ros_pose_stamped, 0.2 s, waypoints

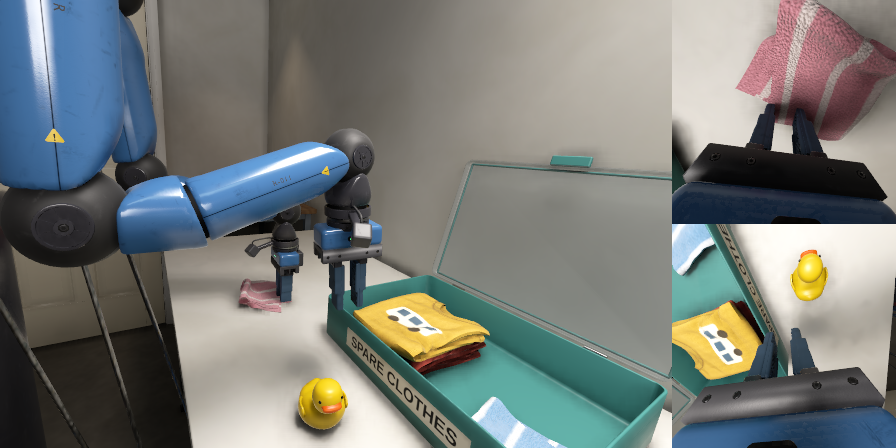R 383 -212 942, 7 0 -100, -98 18 -7, 22. L 409 124 796, 0 -1 -100, 9 100 -1, 28. Base. Camera 120 -599 1169, 50 83 -22, 86 -50 6
right_pose: {position: {x: 0.3832, y: -0.2116, z: 0.9417}, orientation: {x: -0.639, y: 0.769, z: -0.024, w: 0.027}}
right_gripper: {position: 0.0223}
left_pose: {position: {x: 0.4092, y: 0.1237, z: 0.7964}, orientation: {x: -0.046, y: -0.999, z: 0.003, w: 0.000}}
left_gripper: {position: 0.0275}
base: {forward: 0.0000, left: 0.0000, turn_left: 0.000}

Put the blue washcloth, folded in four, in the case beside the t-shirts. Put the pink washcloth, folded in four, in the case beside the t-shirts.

right_pose: {position: {x: 0.3834, y: -0.2116, z: 0.9417}, orientation: {x: -0.639, y: 0.769, z: -0.023, w: 0.027}}
left_pose: {position: {x: 0.4093, y: 0.1237, z: 0.7944}, orientation: {x: -0.047, y: -0.999, z: 0.003, w: 0.000}}
left_gripper: {position: 0.0245}
